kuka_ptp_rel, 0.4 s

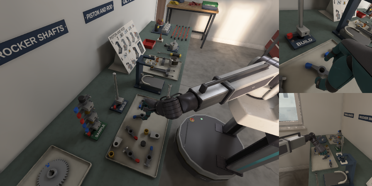R joints -44 88 119 -42 -83 117, 604 363 54, 32 17 -93, 47 -88 0, 27, tips 15 16 122, 15 79 123, 7 36 86, -8 31 78, -18 32 70. Torso joints 555. Base. Camera 499 749 624, 22 -66 -72, -93 -36 4

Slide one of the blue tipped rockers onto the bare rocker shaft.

PTP_REL {A1 0.73, A2 -2.36, A3 -1.4, A4 -0.20, A5 2.25, A6 1.03}
GRIP(8.5)
SET_thumb({thumb_x 0.1, thumb_y 8.5, thumb_z 0.1})
SET_index({index_x 0.0, index_y -12.5, index_z -0.9})
